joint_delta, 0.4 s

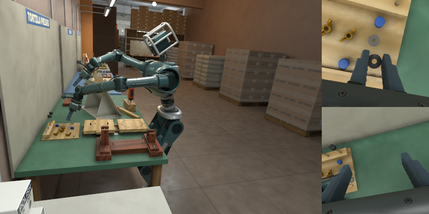R joints 111 22 -111 83 -107 62 71, 643 -94 1068, 65 -2 -76, -4 -100 0, 82. L joints 85 8 -106 47 -99 57 48, 679 86 868, 40 0 -92, 3 -100 1, 21. Torso joints 396. Base. Camera 505 1506 1387, -30 -91 -29, -95 29 8

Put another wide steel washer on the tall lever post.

L508540530479548512338496 B500500500
